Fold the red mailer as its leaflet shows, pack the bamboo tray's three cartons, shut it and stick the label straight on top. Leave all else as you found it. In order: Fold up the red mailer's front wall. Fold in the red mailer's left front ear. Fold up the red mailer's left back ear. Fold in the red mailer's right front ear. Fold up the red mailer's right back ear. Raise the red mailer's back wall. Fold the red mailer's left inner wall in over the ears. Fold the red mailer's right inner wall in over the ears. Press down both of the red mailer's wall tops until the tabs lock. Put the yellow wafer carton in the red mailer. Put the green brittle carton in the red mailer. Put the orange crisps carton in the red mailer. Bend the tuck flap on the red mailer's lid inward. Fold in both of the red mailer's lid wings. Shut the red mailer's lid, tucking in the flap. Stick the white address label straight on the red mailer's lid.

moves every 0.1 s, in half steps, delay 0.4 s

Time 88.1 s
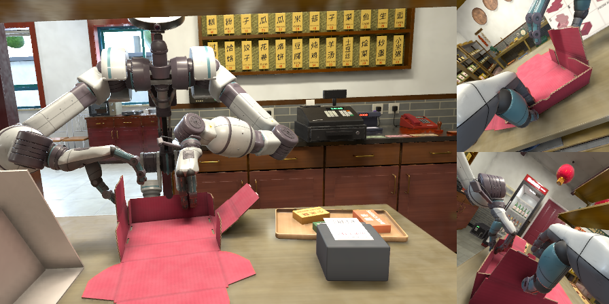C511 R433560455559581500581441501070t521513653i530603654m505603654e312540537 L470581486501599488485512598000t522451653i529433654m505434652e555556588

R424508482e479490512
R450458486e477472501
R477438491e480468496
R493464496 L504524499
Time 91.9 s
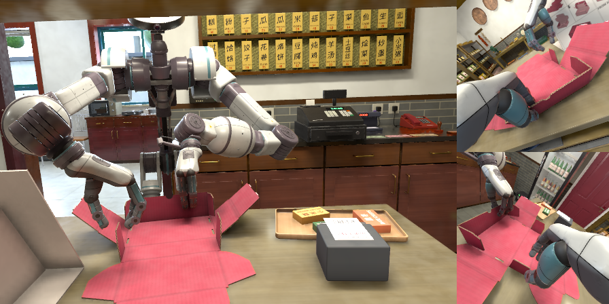C511 R437569425498600510598500521035t521530653i530586655m505586654e360513506 L470581486501599488485512598000t522451653i529433654m505434652e555556588

hold
R501504496
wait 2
R501532496t500504500i500495500m500497500
R501558496t500505500i500494500m500495500e511516504
R502564498t500505500i500494500e511518504
R503540496t500504500i500493500m500495500
R502524498t500504500i500494500m500495500
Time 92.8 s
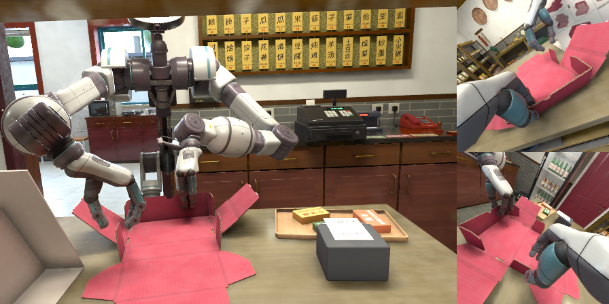C511 R437569425498600510598500521035t521530653i530586655m505586654e360513506 L470581486501599488485512598000t522451653i529433654m505434652e555556588

Rt500504500i500493499m500495500
R501504496t500504500i500493499m500495500
Rt500504500i500494500m500495500
Rt500504500i500496500m500495500
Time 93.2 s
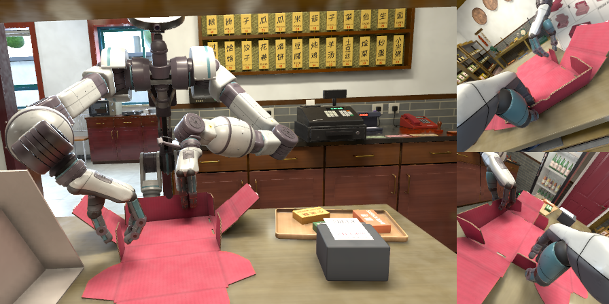C511 R437579425498599510598500521024t522535653i530579655m505580654e362516506 L470581486501599488485512598000t522451653i529433654m505434652e555555588

Rt500504500i500495500m500495500
Rt499504500i500495500m500495500
Rt499504500m500495500
Rt500505500m500495500
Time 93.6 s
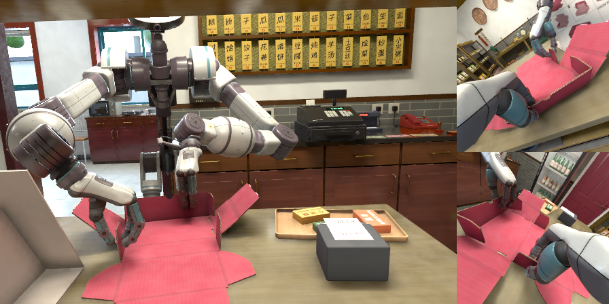C511 R437580425498600510598500521012t522540653i530570654m506574655e363517507 L470581486501599488485512598000t522451653i529433654m505434652e555556588

Rt500505498i500496498m500499499
Rt502515494i500489495m501497497
Rt503524490i499483492m501494496
R500502498t503526490i499481492
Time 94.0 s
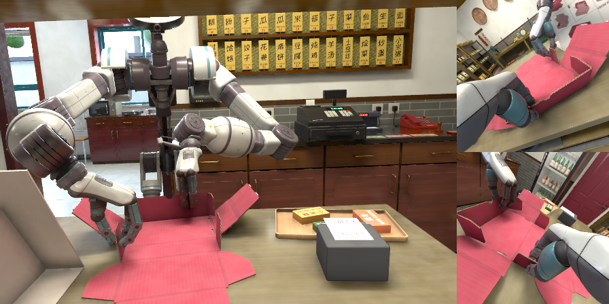C511 R437580425498600510598500521004t522544653i530566655m505569655e363517507 L470581486501599488485512598000t522451653i529433654m505434652e555556588

R500494508494500499500m500494497
R500486520486500497500
R498484530482500496500
R499484535483500494500i496481491
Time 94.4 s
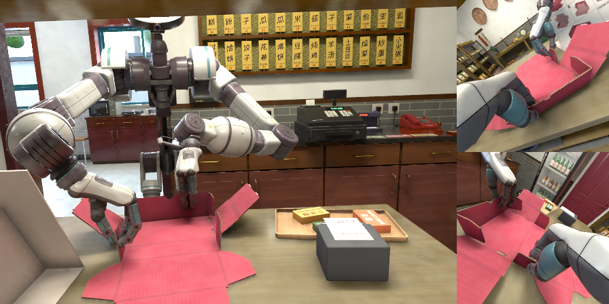C511 R437580425498600510598500521000t522546652i530565654m506566653e363517507 L470581486501599488485512598000t522451653i529433654m505434652e555556588

R501490537485498495500
R503494537485498495500
R502500539485498495500e438510524
R504504542485498495500m500497499
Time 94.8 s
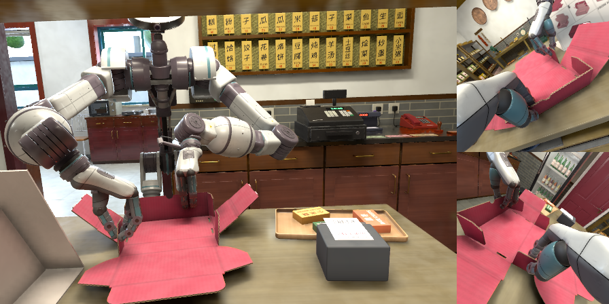C511 R437577428499600501598501521000t523547652i533565655m506565653e351519509 L470581486501599488485512598000t522451653i529434654m505434652e555555588

R505508546485498495500
R506514548487496495500
R507516544487496495500t502527489i493480490m501499499
R507518544487496495500
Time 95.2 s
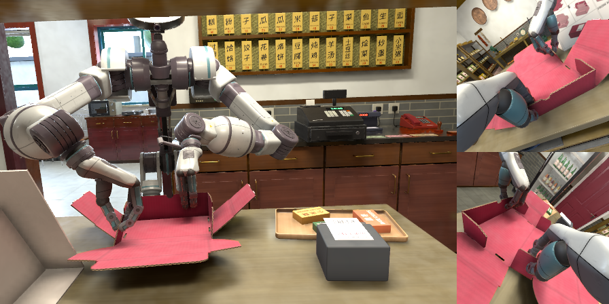C511 R437575434502599487598501520000t524546653i536565655m506563652e337521514 L470581486501599488485512598000t521451653i529434654m505432652e555555588

R507526544487496495500t503527489i494482492m501497498
R508532542489496494500
R508532530
R509532518
